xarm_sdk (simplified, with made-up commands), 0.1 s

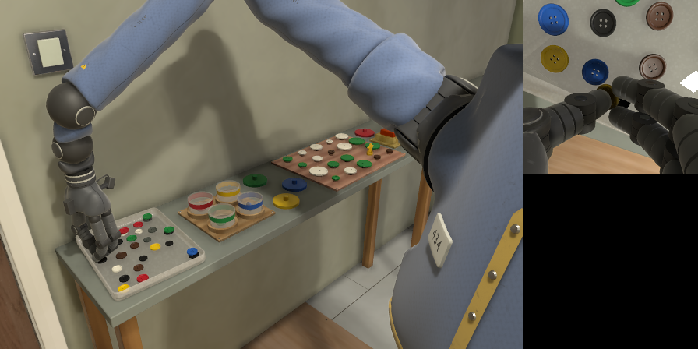R 753 -453 32, 1 -1 -100, -85 53 -1, 0, tips 0 -11 177, 15 10 179, -15 9 178. Base. Camera 387 376 612, -2 -90 -44, -100 4 -3
arm.set_servo_cartesian([753.4, -452.8, 32.4, -179.5, -0.1, -122.1])
arm.set_gripper_position(0)
arm.move_thumb(0.0, -11.4, 176.7)
arm.move_index(15.2, 10.1, 178.7)
arm.move_middle(-15.2, 9.3, 178.4)
base.move(0.0, 0.0, 0.0)

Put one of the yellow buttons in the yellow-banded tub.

arm.set_servo_cartesian([753.0, -452.6, 44.3, -179.5, -0.1, -122.1])
arm.set_gripper_position(1)
arm.move_thumb(0.0, -8.1, 174.9)
arm.move_index(15.2, 6.2, 176.8)
arm.move_middle(-15.2, 6.3, 176.7)
